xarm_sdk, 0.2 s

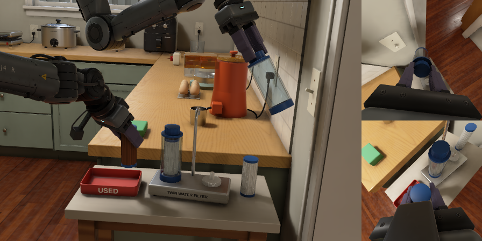R 285 -19 153, 40 52 -75, 78 -62 -1, 41. L 579 -15 384, 49 -25 -83, -64 -75 -15, 39. Base. Camera 453 -989 497, -4 96 -28, 100 6 4
right.set_servo_cartesian([285.1, -18.7, 153.1, -179.6, -41.2, 51.4])
right.set_gripper_position(369)
left.set_servo_cartesian([579.1, -15.1, 383.9, -169.6, -32.3, -46.0])
left.set_gripper_position(349)
base.move(0.0, 0.0, 0.0)

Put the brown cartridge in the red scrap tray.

right.set_servo_cartesian([252.5, 0.6, 135.1, -179.6, -41.1, 49.9])
right.set_gripper_position(280)
left.set_servo_cartesian([579.1, -15.0, 384.2, -169.5, -32.3, -46.0])
left.set_gripper_position(259)
base.move(-0.1, 0.2, 0.0)
